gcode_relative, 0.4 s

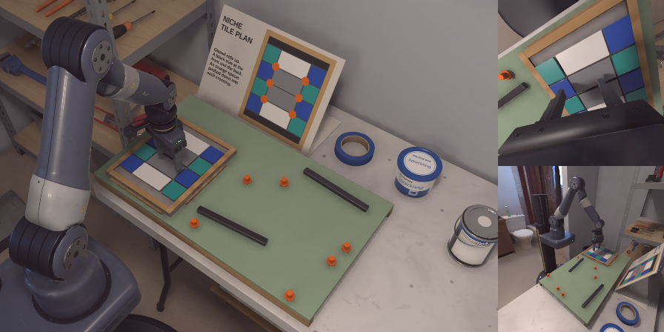R 470 99 850, 0 0 -100, 18 98 0, 63. Base. Camera -158 -632 1917, 52 39 -76, 60 -80 0

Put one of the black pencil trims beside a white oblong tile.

G91 G1 X-9.0 Y-56.2 Z10.4 A0.2 B0.0 C-16.3 S29.8
